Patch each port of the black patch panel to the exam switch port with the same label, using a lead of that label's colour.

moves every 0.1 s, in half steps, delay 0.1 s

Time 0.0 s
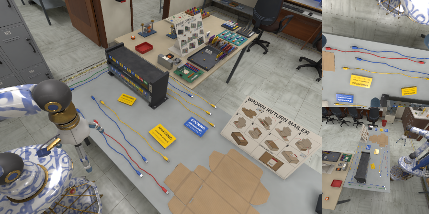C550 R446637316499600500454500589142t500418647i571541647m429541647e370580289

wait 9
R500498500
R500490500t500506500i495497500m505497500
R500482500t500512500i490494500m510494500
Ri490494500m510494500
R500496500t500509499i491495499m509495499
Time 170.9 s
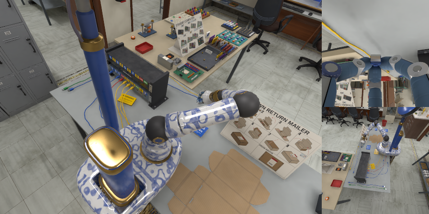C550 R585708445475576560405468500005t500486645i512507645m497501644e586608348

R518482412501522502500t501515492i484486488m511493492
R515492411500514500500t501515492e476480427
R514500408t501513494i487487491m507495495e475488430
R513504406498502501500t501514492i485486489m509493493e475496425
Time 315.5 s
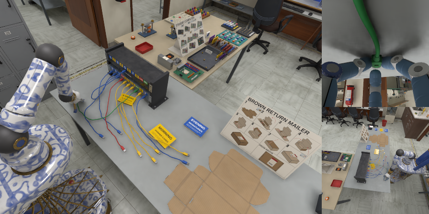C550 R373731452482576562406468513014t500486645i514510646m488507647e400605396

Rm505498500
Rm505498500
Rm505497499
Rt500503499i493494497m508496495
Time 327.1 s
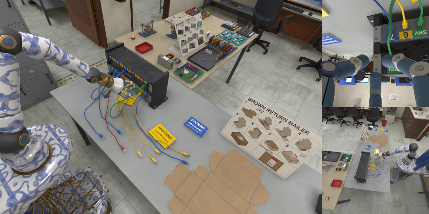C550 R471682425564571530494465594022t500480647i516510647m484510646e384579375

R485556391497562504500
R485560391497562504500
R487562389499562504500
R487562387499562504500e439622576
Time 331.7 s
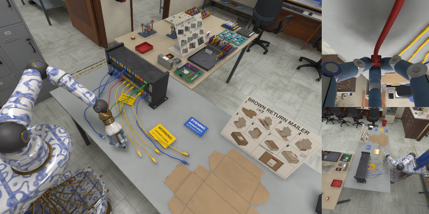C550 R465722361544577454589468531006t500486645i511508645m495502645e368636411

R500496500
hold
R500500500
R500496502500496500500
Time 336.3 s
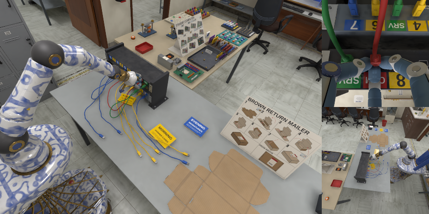C550 R481689457547571552459465584005t500486644i513507646m496501645e412591378

Rt501517491i482485487
Rt501516491m509494494
R507504505
Rt501516491
R507502507500500502500t501517491m508494494
R505502507t501517491
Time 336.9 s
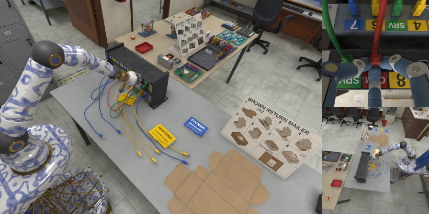C550 R481689457547571552459465584005t500486644i513507646m496501645e412591378

R505500507t501516491
R507500505t501516491
Rt501516491
R510502503t502517490m507495494
R507502505t502517490i482485486m507495495
Rt502517490
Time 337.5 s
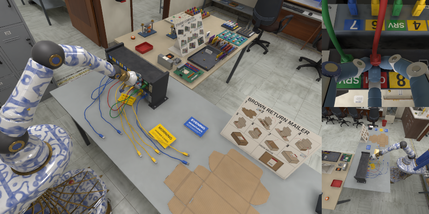C550 R481689457546572552459465584005t500486644i513507646m497501645e413591377

Rt502516491i482485487
Rt502516491m506495495
Rt502516491
Rt502516491
Rt502516491
R507504507t502516491
R507506507t502516491
R507504509t502516491
R507502509t502516491i482485486
R507498507t502516491i481485486m505495496
Rt502516491
R509500505t502516491
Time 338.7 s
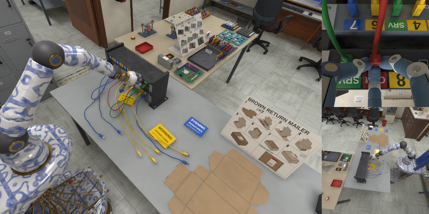C550 R481689457546572552459465584005t500486644i512507645m497500645e412591377

R512502504t502516491
R509502505t502516491i482485487
R507502507t502517491
Rt502516491
Rt502516491
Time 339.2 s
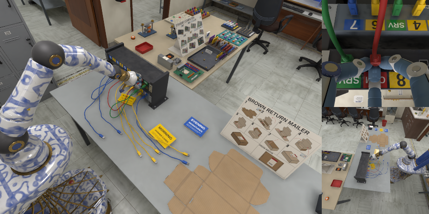C550 R481689457546572552459465584005t500486644i512507645m497501645e413591377

Rt502516491i482484486
Rt502516491m504496496
Rt501512493i486488490m503497497
R504502503t500504498i495496497m501499499
R500502498t500499500i501500500m499500500
R498502498t500499500i501500500m499501500
R499500496t500498500i501500500m498501500
R491500489i501500500
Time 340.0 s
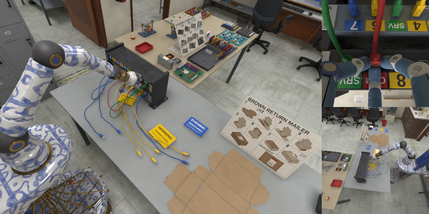C550 R481689457546571553459465584008t500484645i514508646m496501645e412591377

R484500484
R482502483i501500499m500500499
R487502488
R493502493i499500500
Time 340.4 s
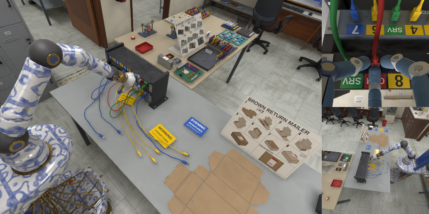C550 R479689454546572552459465584011t500483645i515508646m494502645e411589376

Rt500502500
Rt500503500
Rt500503500
Rt500498502i499499501m497503502
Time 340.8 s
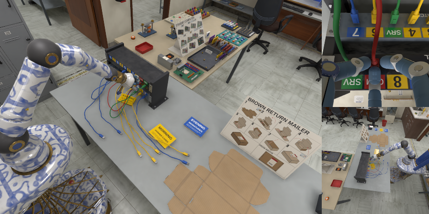C550 R478690453546572552459465584010t500485644i514508646m493503645e411588375

Rt500501502i497498501
hold
Rt500504501i495497500
Rt500505500i495497499
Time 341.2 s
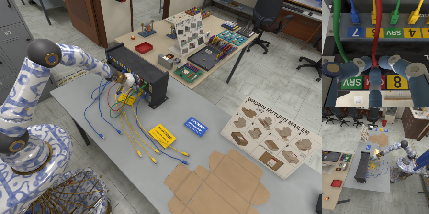C550 R478690453546572552459465584009t500486647i512507647m491505646e411588375

Rt500499500i495497500
Rt500506497i492496495m507496496
hold
Rt500508497i493496495m507496496
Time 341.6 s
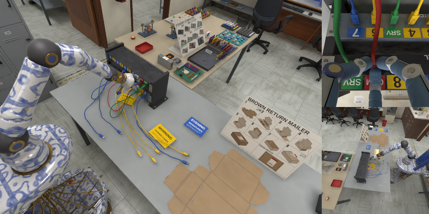C550 R478690453546572552459465584005t500487647i509505647m493504645e411588375

R504500503t500506497
R507500509m505497498
R510502514
R514502518i493497497
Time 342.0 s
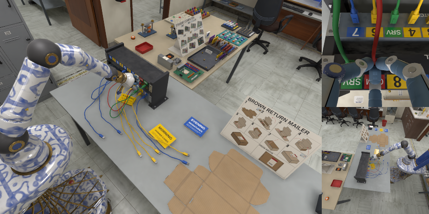C550 R478689454546572552459465584002t500488646i509504646m495502644e411588375

R515502520
R515504522
hold
hold
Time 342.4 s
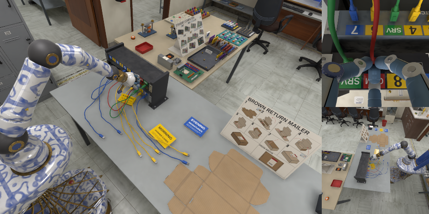C550 R479689455546572552460465585003t500487646i510502646m495501644e411590377

hold
R507506509t500507498m503500499
R501504504t500504498i496501498m500502500
R491500493t500498500i502504500m493505502
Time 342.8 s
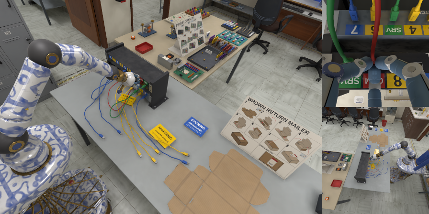C550 R479689455546572552460465584003t500487646i509503646m495502644e411589377

R478496481500502500500t500494500i507506501m489507502
R466484467500506500500t500493501
R461472460500512500500i506504501
R458464456498522502500
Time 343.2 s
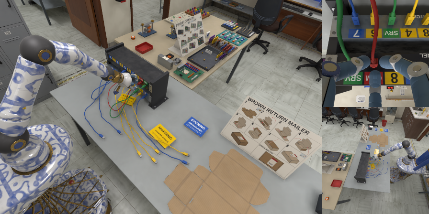C550 R474687450548572551462465586018t500482647i515508646m485508646e407586375

R452462451498532502500m499501500
R445472442498538502500
R443492432498542502500
R442520425498546502500
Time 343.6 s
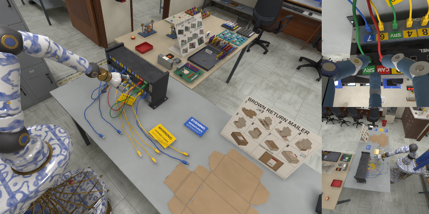C550 R463681437557573538483466592022t500481647i516510647m484509646e384580376

R439544419498550502500
R435556412498552502500e349584552
R434560408498552502500e350606546
R436560408500552502500e360620533
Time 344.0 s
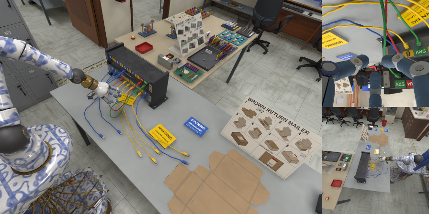C550 R450690419565574515517466593022t500481647i516510647m484509646e354590385

R436562406500554502500
R436562406498552502500
R438562409497552504500
R445566416499550504500
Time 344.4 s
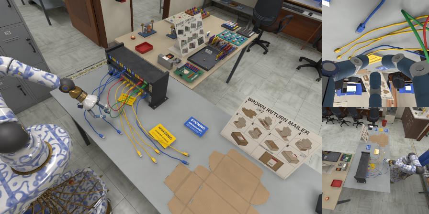C550 R436703398565575490551467579022t500481647i516510647m484509646e328614389

R455566429499546504500
R470564453499538504500e486572510
R483556477500530502500e498564514
R493542489500520502500e508544515
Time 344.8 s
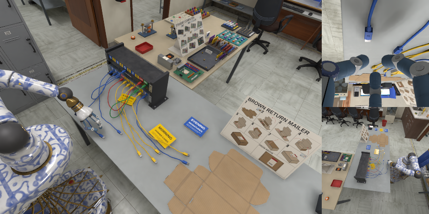C550 R427717384558576471573467559022t500481647i516510647m484509646e319632389

R499528496500512502500
R500514500500506502500
hold
hold
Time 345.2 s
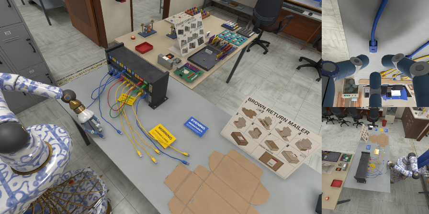C550 R427722384555576466578468553022t500481647i516510647m484509646e320639391

hold
R507506495
R514514490500502500500
R518522484500504500500
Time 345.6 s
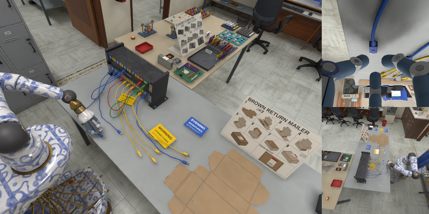C550 R428723383554577466579468553022t500481647i516510647m484509646e321639392

R518526484502504500500
R512526489
R505524497
R500518500
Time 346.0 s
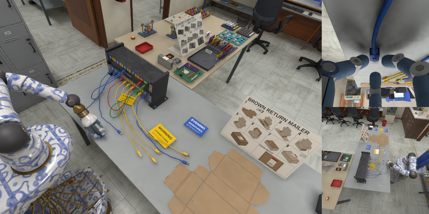C550 R431729380554577465580468551022t500481647i516510647m484509646e326641396

R500512502
hold
Rt500501501i498498500m502499500
R502506502t500502501i497497500m504498500
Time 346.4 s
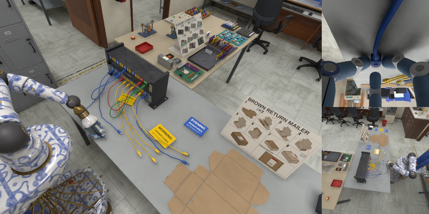C550 R431730380554577465580468551019t500484645i516510646m484509646e326642396

R502506502500500500500t500502501
Rt500497501i502500500m504498500
Rm504498500
Rm504498500
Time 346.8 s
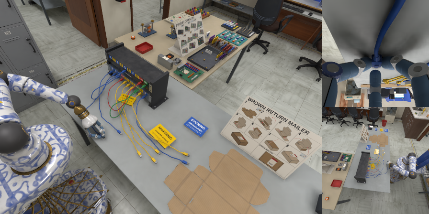C550 R431731380554577465580468551014t500486645i514510646m488507646e326643396

Rm504498500
Rm504497500
Rm504497500
Rm502498500
Rt500503499i494495497m507496495
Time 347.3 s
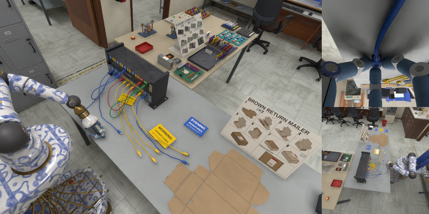C550 R431731380554577465580468551011t500486645i514510646m492504647e327643396

R500504500t500502499i495495497
R500502500m506497496
R500492500t500503500i495495498m506497497
R500480500t500504499i494495497m506497497
R500470500t500506498i493495497e493486493
R500464500t500507497i491494496m506497497e489486490
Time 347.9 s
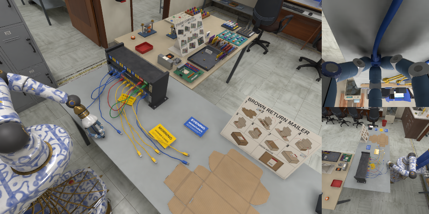C550 R431729380554577465580468551007t500486646i513508645m495503645e326641396

R500464500t500508496i491493495m507496496
R500468500t500508496i490492494m508495495
R500482500t500509495i489492493m509495494
Ri488491493m509494494
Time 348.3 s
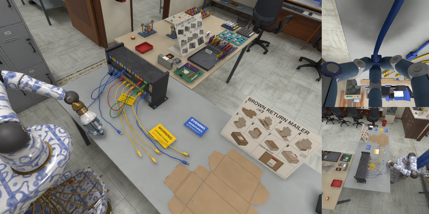C550 R431721380553577465580468551006t500487645i513509646m495503645e325637394

Rt500509495
hold
R500498500
R499488504500496500500
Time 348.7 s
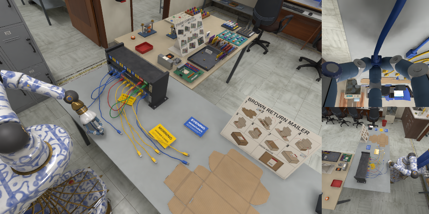C550 R431721380554577465580468551006t500487645i512509645m496502645e324637394

R499476510500490500500i489490493m509495494
R494464529498482498500
R489458553498474498500
R483456580498466498500e468484467
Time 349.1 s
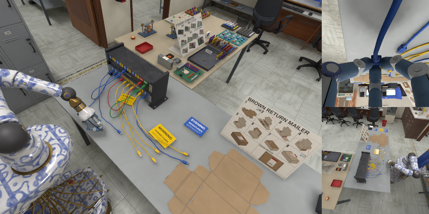C550 R430715385557576470574468559006t500487645i512508645m496502645e322633392

R478458600498462498500t501510495i489490493m508495495e468490467
R476460612499460496500i488489492m509494494e474490472
R476462614501460496500t501512493i486488490m511493492e485488480
R476464612501460496500t501514493i484487489m513492491
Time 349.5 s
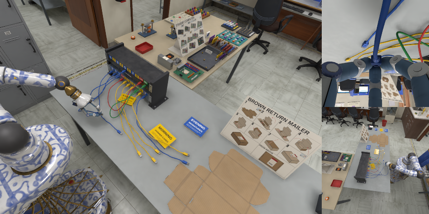C550 R425706408565575486554467578006t500487645i513508645m496502645e316630385

R477462610501462496500t501515492i483486488m514492490
R477460610501460496500t501514492m513492490
R479460610501460496500t501513493i486487490m511493492
R479460610501460496500t501514492i484486488m513492491e515476506
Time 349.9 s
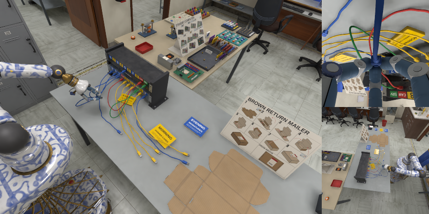C550 R420697432568573506528467590005t500487645i512508645m496502645e315626383

R479462606503462496500t501514492e517478508
R479462608502462498500t501514492e525470511
R479462610502460498500t501515492m512492491e532468517
R478464612503460496500e538468519
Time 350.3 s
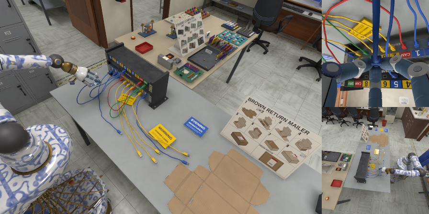C550 R415689457565572525501467594005t500487644i512508645m496502645e319621385

R478466612503460496500e545468522
R479468610502460498500e551472525
R483474607504462499500
R493486598504468499500
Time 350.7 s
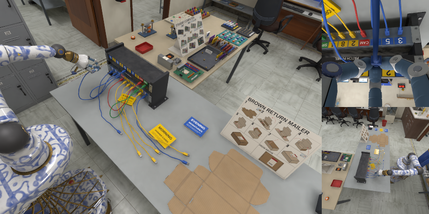C550 R410682482557570543473466590005t500487645i512508645m496502645e328616390

R504502585502476500500t501515491i484485488
R521522569502484500500
R533536557
R534536543t501515492m511492492
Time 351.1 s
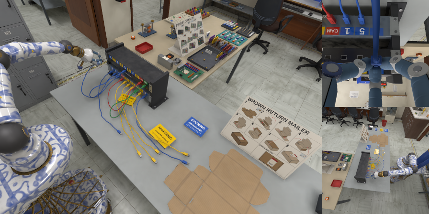C550 R412684500550569552459466585005t500487644i512508645m496502645e340617398

R530528532
R522516519t501515491
R515508510
Rt501511494i489488492m503496497
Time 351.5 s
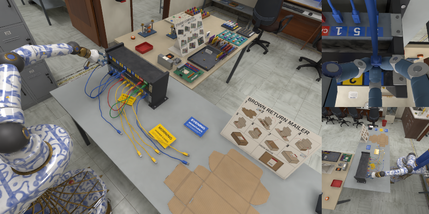C550 R418688506550569553459465584005t500487644i512508645m496502645e348624404

R502500500t501510495
Rt501511494m503496498
R500500500t501511494m503497498
hold
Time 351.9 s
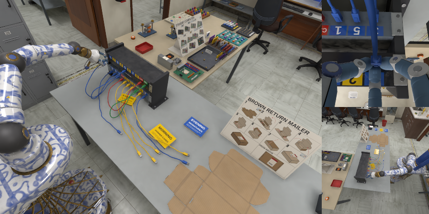C550 R418689506550569553459465584006t500487645i512508645m496502645e349624404

hold
R506500503502498500500
R513502508504498499500
R518502513506500499500
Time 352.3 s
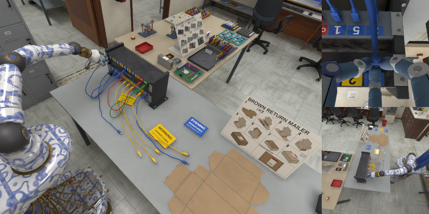C550 R419689507549568554458464584006t500487645i512508645m496502645e350624405

R518502517t501512494i489487492
R514500514502500500500
R513500512
R509500509
